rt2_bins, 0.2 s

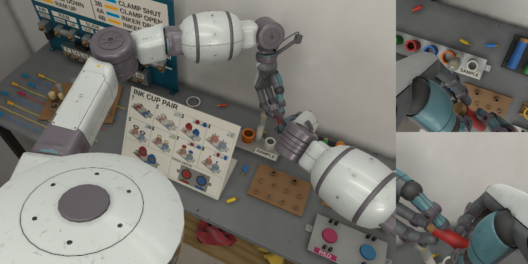R 740 -90 237, 29 50 -82, 87 -50 1, 21, tips 22 37 153, 34 79 154, 9 77 154. L 769 -46 261, -47 -69 -54, -23 -50 84, 15, tips 22 -39 153, 35 -75 155, 9 -75 155. Base. Camera 40 -209 1059, 51 33 -80, 55 -84 1

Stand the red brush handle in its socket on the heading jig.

0 128 128 128 128 128 128 204 128 124 129 128 130 128 128 132 129 128 128 128 128 128 128 254 128 128 128 128 128 128 128 128 128 128 128 128
